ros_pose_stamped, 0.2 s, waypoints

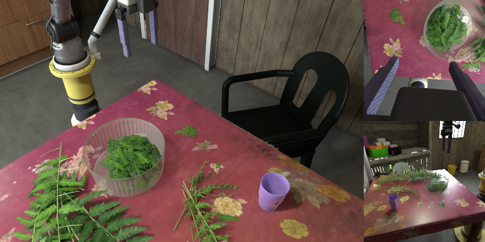R 458 -11 384, 0 0 -100, 0 -100 0, 80. Camera 999 -436 768, -49 53 -69, 73 69 0
pose: {position: {x: 0.4585, y: -0.0111, z: 0.3838}, orientation: {x: 1.000, y: 0.000, z: 0.000, w: 0.000}}
gripper: {position: 0.0800}

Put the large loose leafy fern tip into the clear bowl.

idle: true
